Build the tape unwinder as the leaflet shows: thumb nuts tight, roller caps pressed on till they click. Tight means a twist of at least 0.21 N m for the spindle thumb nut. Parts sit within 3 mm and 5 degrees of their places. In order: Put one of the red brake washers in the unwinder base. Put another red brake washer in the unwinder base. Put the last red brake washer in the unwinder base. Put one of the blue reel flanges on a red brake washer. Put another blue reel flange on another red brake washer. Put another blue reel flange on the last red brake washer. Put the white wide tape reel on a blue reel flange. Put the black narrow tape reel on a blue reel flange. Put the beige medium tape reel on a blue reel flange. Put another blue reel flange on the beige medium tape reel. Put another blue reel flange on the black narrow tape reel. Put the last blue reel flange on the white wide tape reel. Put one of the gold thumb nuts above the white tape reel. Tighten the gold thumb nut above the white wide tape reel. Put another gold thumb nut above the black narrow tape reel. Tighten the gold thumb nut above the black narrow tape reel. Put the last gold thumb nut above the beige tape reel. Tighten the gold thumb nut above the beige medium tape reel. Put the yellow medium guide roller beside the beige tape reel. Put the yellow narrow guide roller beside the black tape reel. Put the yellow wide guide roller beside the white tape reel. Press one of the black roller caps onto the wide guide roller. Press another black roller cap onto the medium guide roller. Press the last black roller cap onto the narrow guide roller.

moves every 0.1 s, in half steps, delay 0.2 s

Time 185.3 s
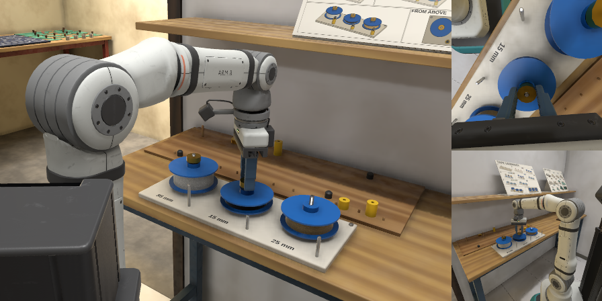C523 R513603440500600500488500599031e460538364

R500500500500618500500
R500500500500618500500
R500500500500620500500
R500500500500620500500
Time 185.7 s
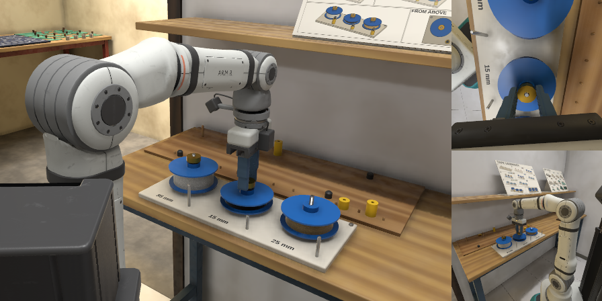C523 R513603440500600500563500577031e460538364

R500500500500620500500
R500500500500620500500
R498500499500620500500
R498500499500618500500
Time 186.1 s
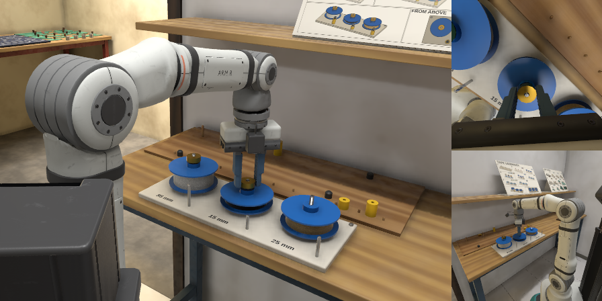C523 R513603440500600500600500501031e460538364

R498500499500618500500
R498500499500620500500
R498500499500620500500
R498500499500620500500
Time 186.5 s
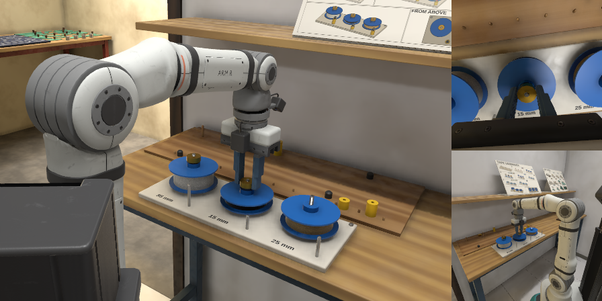C523 R513603440501600500565500424031e460538364

R498500499499620502500
R498500499499620502500
R498500499500620500500
R498500499500618500500
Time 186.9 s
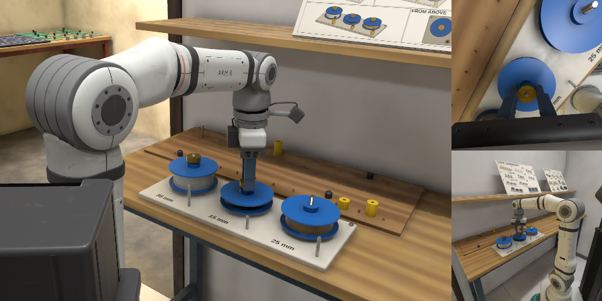C523 R513603440500600500483500401031e460538365

R498500501500618500500
R498500501500620500500
R498500501500620500500
R498500501500620500500
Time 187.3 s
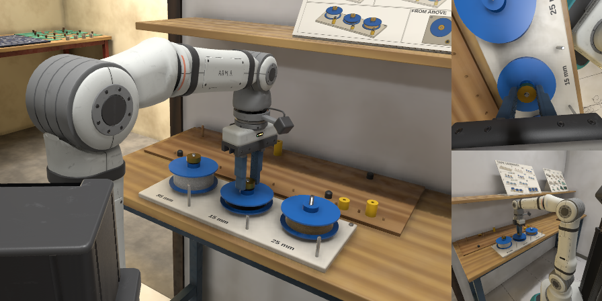C523 R513603440500600500414500449031e460538365

R499500502500616500500
R499500502500580500500
R499500502500534500500
hold
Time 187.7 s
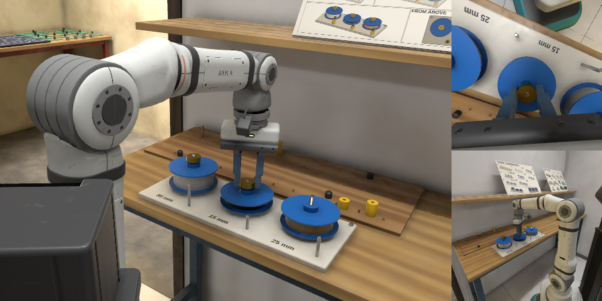C523 R513603440500600500405500530031e460538365

hold
R499500502502500501510
R499500502502500501509
hold
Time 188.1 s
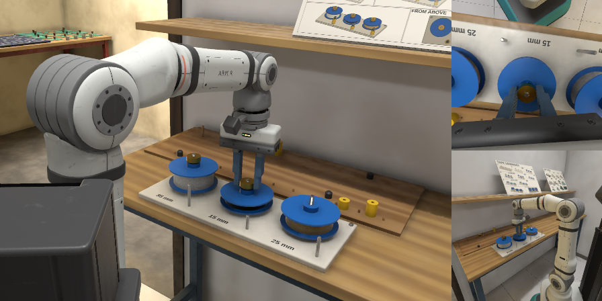C523 R513603440500600500407500537031e460538365

hold
R500498500500496500500
R501498498501460498500
R501500498501412498500
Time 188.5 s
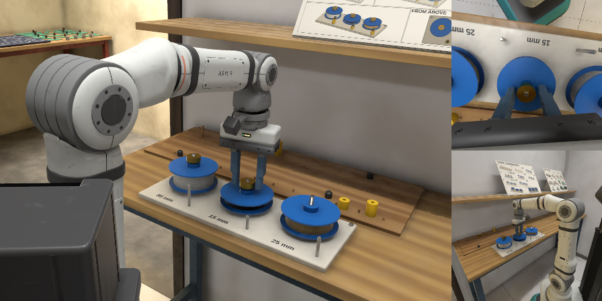C523 R513603440500600500407499537040e460538365

R500500500500384500500
R499500502498378499500
R500500500500378500500
R500500500500378500500
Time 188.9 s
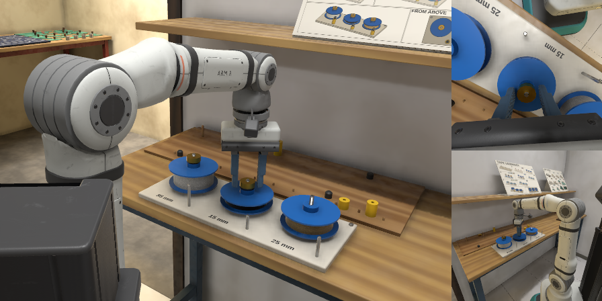C523 R513603440500600500403500474040e460538364

R500500500500378500500
R500500500500378500500
R500500500500378500500
R500500500500378500500
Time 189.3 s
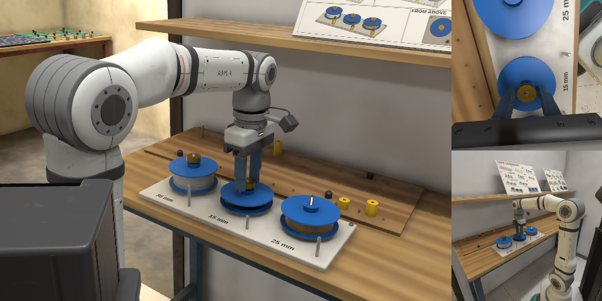C523 R513603440500600500460501409040e460538364

R500500500500378500500
R500498500500378500500
R500498500498378499500
R500500500498378499500
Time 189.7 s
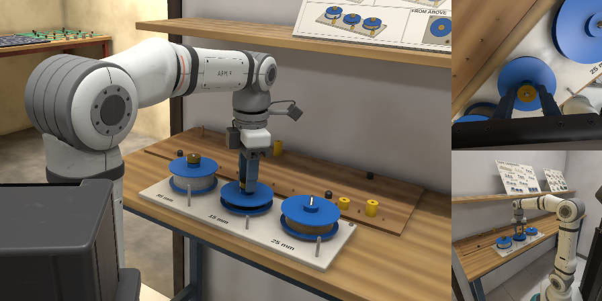C523 R513603440500600501546501411040e460538364

R500500500500378500500
R500500500500378500500
R500500500500378500500
R500500500500378500500
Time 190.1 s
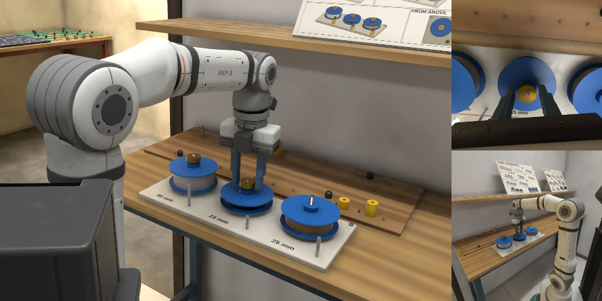C523 R513603440500600500598500480040e460538364

R501500498500378500500
R500500500500376500500
R500500500500376500500
R500500500500378500500
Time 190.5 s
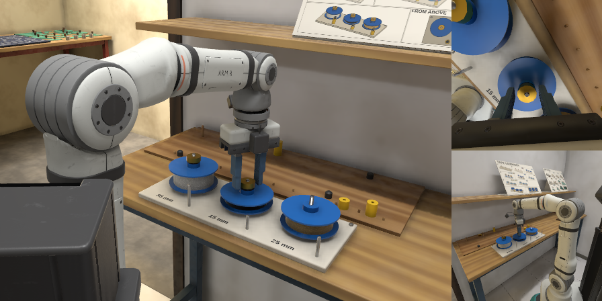C523 R513603440500600500577500564040e460538364

R500500500500390500500
R500500500500406500480
R500498500500440500500
R500498500500474500500
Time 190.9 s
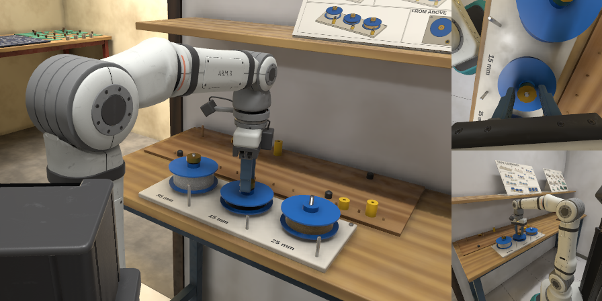C523 R513603440500600500504500600040e460538365

hold
R500500500500504500500
R500500500500540500500
R500500500500586500500
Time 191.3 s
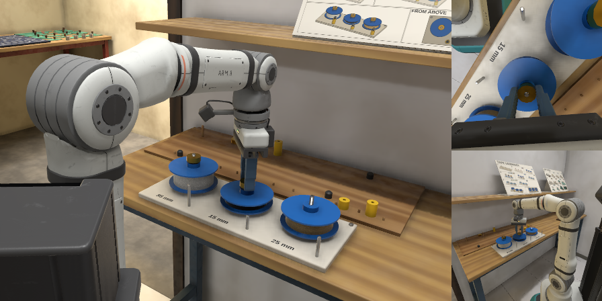C523 R513603440500600500485500599029e460538365

R500500500500612500500
R500500500500618500500
R500500500500620500500
R500500500500620500500
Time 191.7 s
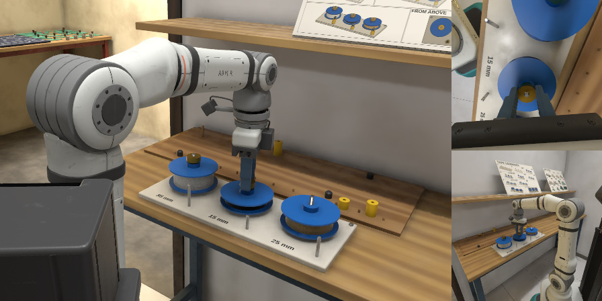C523 R513603440500600500545500589029e460538365

R500500500500620500500
R500500500500620500500
R500500500500620500500
R498500499500618500500
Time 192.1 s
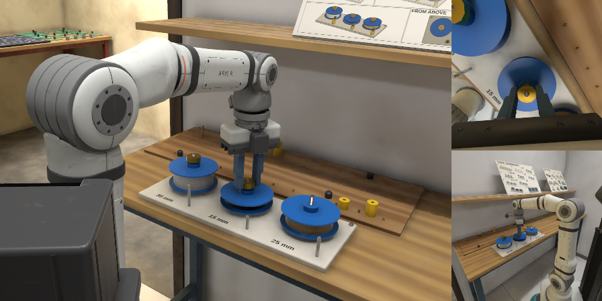C523 R513603440500600500597500522029e460538365

R498500499500618500500
R498500499500620500500
R498500499500620500500
R498500499500620500500
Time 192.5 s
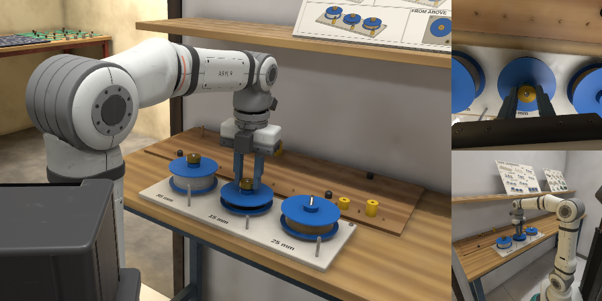C523 R513603440500600501580500440029e460538364

R498500499500620500500
R498500499500620500500
R498500499500618500500
R498500499500618500500
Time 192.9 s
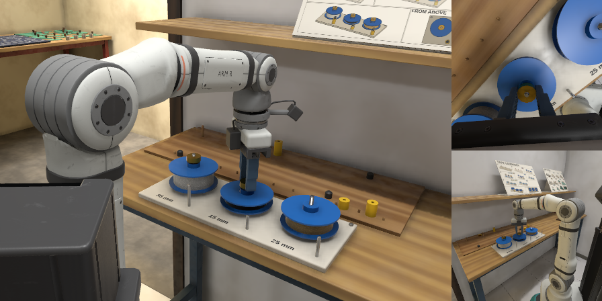C523 R513603440500600501505501400029e460538364

R498500499499620502500
R498500499499620502500
R498500499500620500500
R498500499500620500500
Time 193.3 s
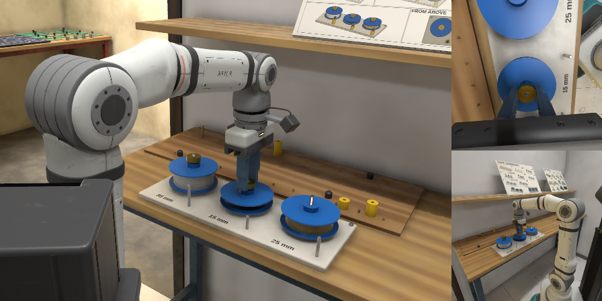C523 R513603440500600500427500432029e460538364

R498500499500620500500
R500500500500616500500
R500500500500580500500
R500500500500534500500
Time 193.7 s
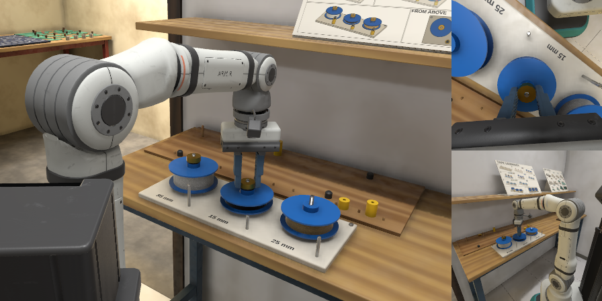C523 R513603440500600500401500512029e460538364

hold
hold
R500500500500500500510
hold
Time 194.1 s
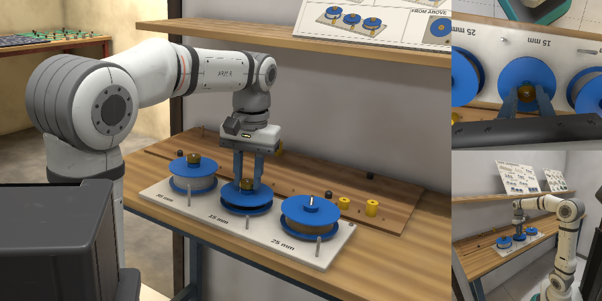C523 R513603440500600500407500537029e460538364

hold
hold
R500498500500496500500
R500498500500460500500
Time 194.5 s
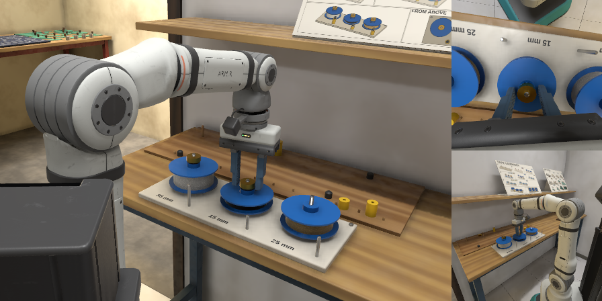C523 R513603440500600500407500537039e460538364

R500500500500414500500
R500500500500388500500
R500500500500382500500
R500500500500380500500
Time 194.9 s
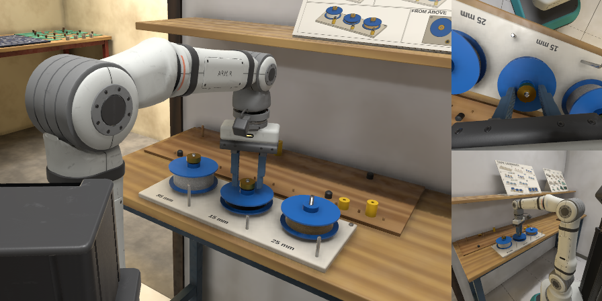C523 R513603440500600500400500497039e460538364

R500500500500378500500
R500500500500380500500
R500500500500380500500
R500500500500380500500
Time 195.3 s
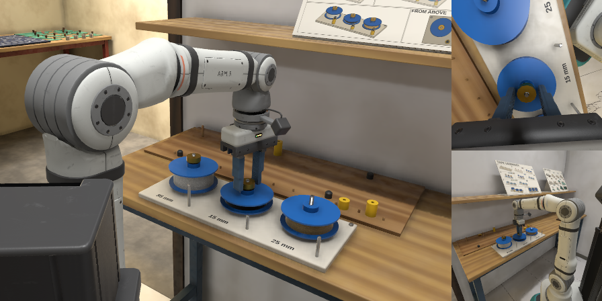C523 R513603440501600500439501421039e460538364

R500498500500380500500
R500498500500380500500
R500500500498380499500
R500500500498380499500
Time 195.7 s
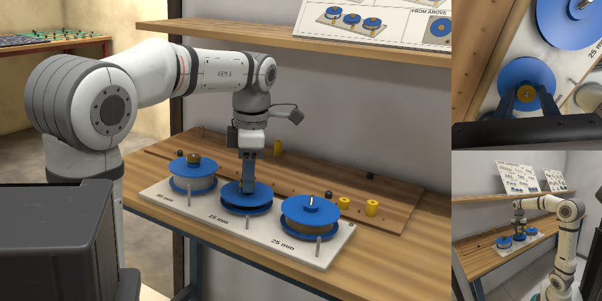C523 R513603440500600501522501402039e460538364

R500500500500380500500
R500500500500380500500
R500500500500380500500
R500500500500380500500
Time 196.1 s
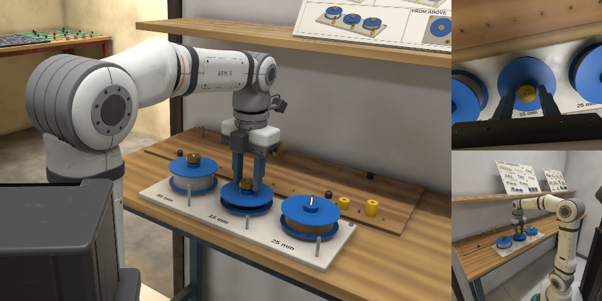C523 R513603440500600501589500454039e460538364

R500500500500380500500
R500500500500378500500
R500500500500380500500
R500500500500392500500
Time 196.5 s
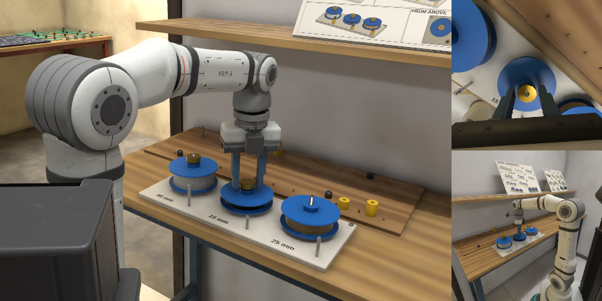C523 R513603440500600501592500539039e460538364

R500500500500406500480
R500500500501440498500
R500498500501476498500
hold
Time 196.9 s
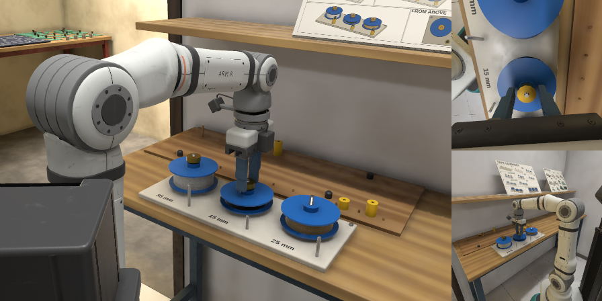C523 R513603440500600500541500591038e460538364

hold
hold
R500498500500502500500
R500498500500538500500
R500498500500584500500
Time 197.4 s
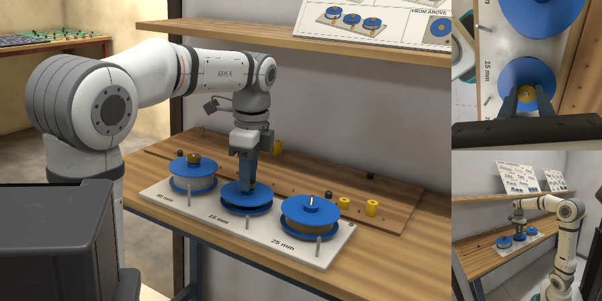C523 R513603440500600500537499593029e460538364

R500500500500610500500
R500500500500616500500
R500500500500616500500
R500500500500616500500
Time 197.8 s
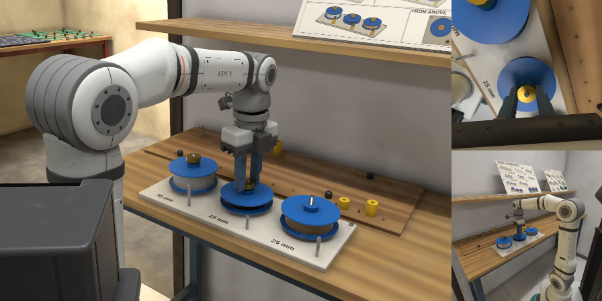C523 R513603440501600500589499546029e460538364

R500500500500616500500
R498498499500618500500
R498498499500618500500
R498498499500616500500
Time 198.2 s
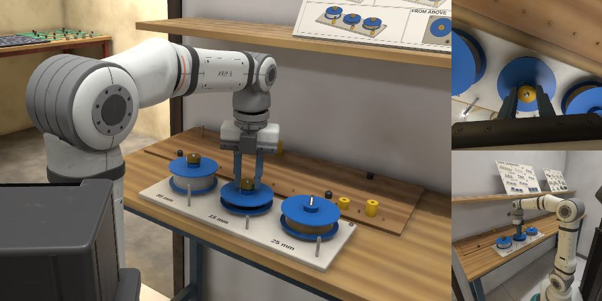C523 R513603440500600500593500464029e460538365

R498498499500616500500
R498498499500616500500
R498498499500618500500
R498500499500618500500
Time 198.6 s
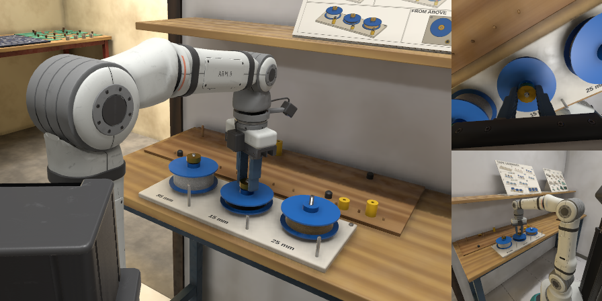C523 R513603440500600500534500406029e460538365

R498500499500616500500
R498500499500616500500
R498500499500616500500
R498500499500616500500
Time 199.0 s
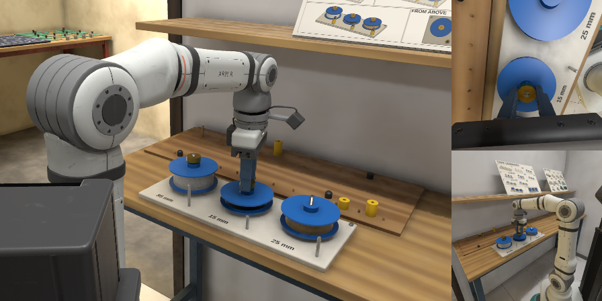C523 R513604440500600500452500412029e460538365

R498500499500618500500
R498498499500616500500
R500498500500594500500
R500498500500566500500
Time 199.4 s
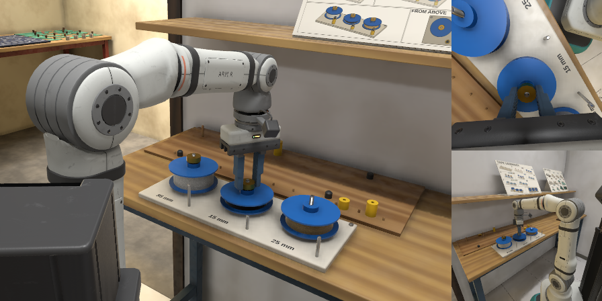C523 R513604440500600500402500478029e460538364

R500498500500536500500
R500498500500516500500
hold
hold
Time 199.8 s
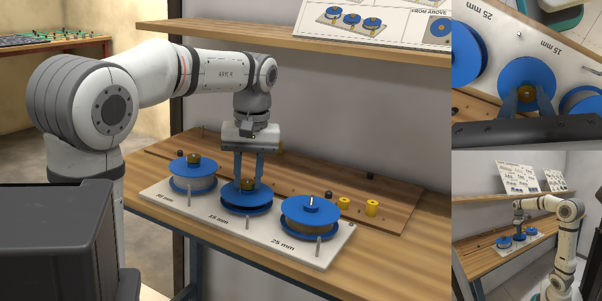C523 R513604440500600500400500508029e460538364

hold
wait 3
R498498499500518500500
R498498499500530500500
R498498499500524500500
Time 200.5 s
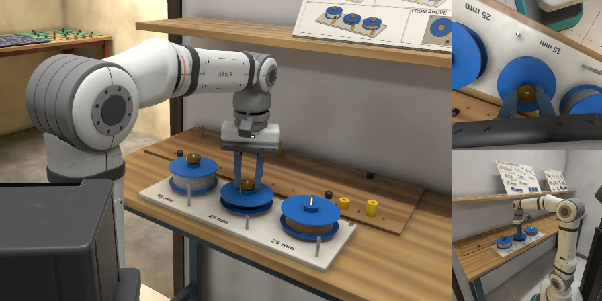C523 R513604440500600500401500513030e460538364

hold
hold
R498498499500518500500
R498498499500532500500
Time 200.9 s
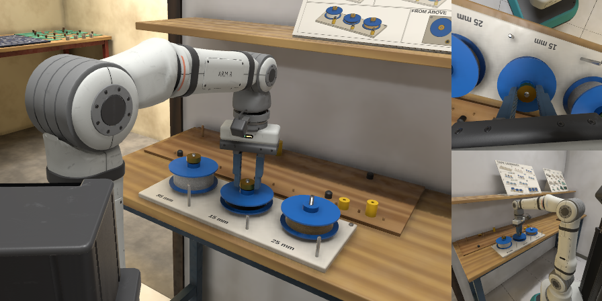C523 R513603440500600501402500522030e460538364

R498498499500526500500
hold
hold
R500498500500502500510
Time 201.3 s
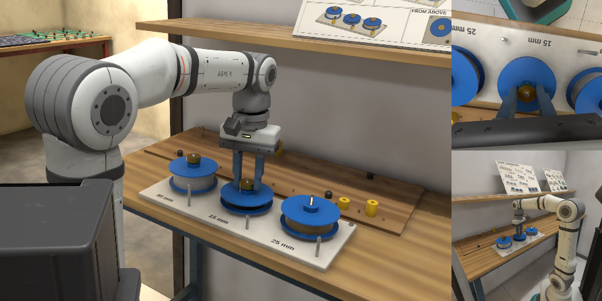C523 R513603440500600500407500536031e460538364

R500498500500502500508
hold
hold
R500500500499492502500
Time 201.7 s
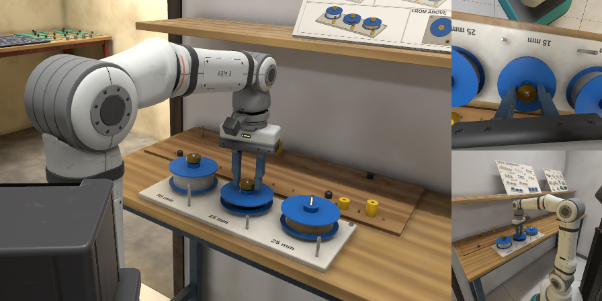C523 R513603440501600501407500537040e460538364

R500500500500452500500
R500500500500408500500
R498500499500384500500
R500500500500380500500
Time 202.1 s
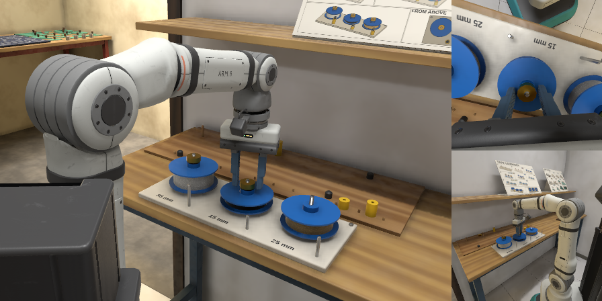C523 R513603440500600501400500504039e460538364

R500500500500380500500
R500500500500384500500
R500500500500400500500
R500500500500422500480
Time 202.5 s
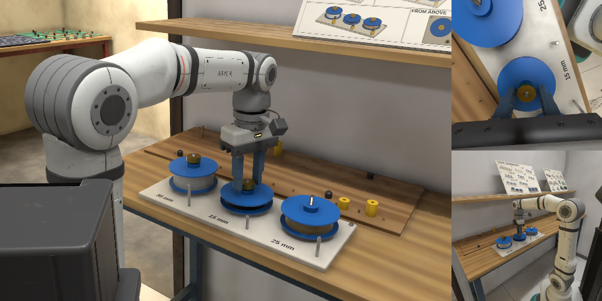C523 R513603440500600500432500426039e460538364

R500500500500456500500
hold
hold
hold
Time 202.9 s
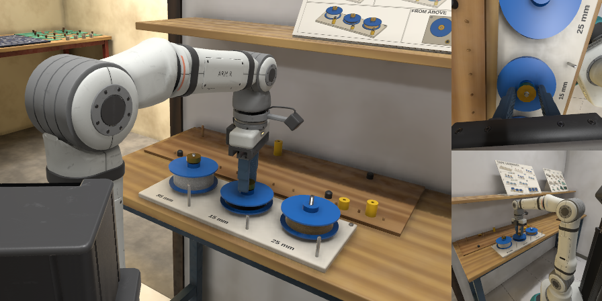C523 R513603440500600501464501407032e460538364

hold
R500498500500504500500
R500498500500522500500
R500498500500540500500
R500500500500532500500
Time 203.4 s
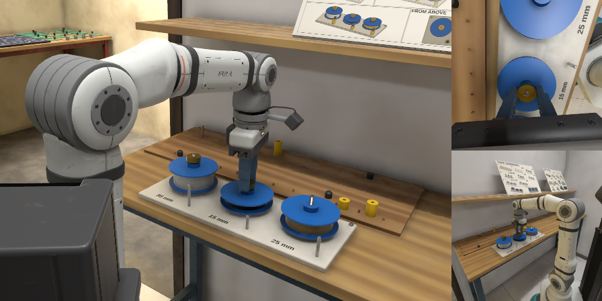C523 R513603440500600500462500408031e460538364

R500500500500514500500
hold
hold
hold
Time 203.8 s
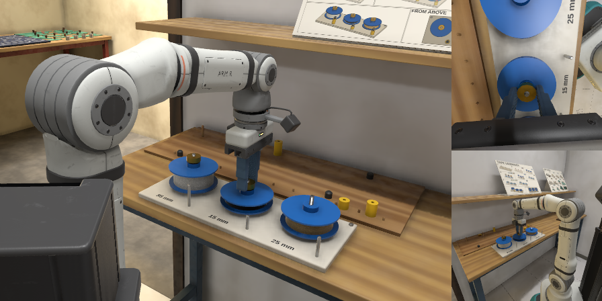C523 R513603440500600500446500416031e460538364

hold
hold
R500502500
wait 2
R500502500500522500500
R500502500500542500500
R500502500500532500500
R500500500500512500500
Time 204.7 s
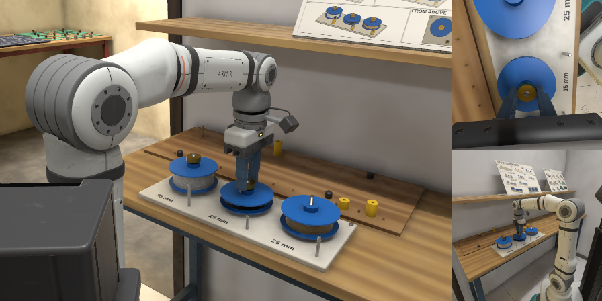C523 R513603440500600500434500425030e460538364

hold
hold
R500500500500536500500
R500500500500572500500
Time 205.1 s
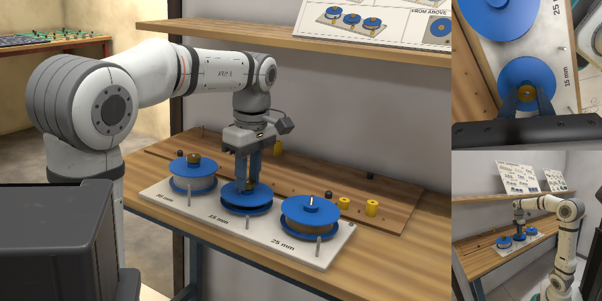C523 R513603440500600500430500429029e460538364

R500500500500590500500
R500500500500592500500
R500500500500592500500
R498500499500586500500
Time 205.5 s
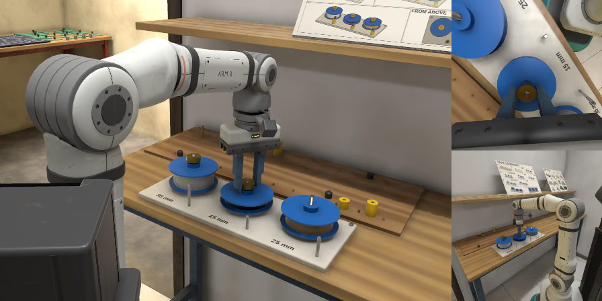C523 R513603440500600500402500478032e460538365

R498500499500554500500
R498500499500522500500
hold
hold
